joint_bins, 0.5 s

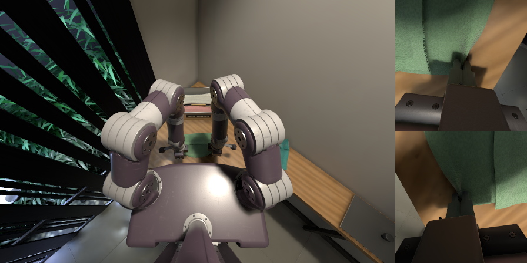R joints -21 46 39 108 0 -15 -71, 292 -99 815, 2 1 -100, 100 4 2, 5. L joints -23 36 55 100 1 -12 -66, 280 98 816, 1 0 -100, -100 -4 -1, 5. Torso joints 799. Base. Head 0 63. Camera 5 0 1655, 45 0 -89, 0 -100 0

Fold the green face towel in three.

129 122 126 132 128 132 127 3 128 122 126 132 128 132 128 0 128 128 128 128 128 128
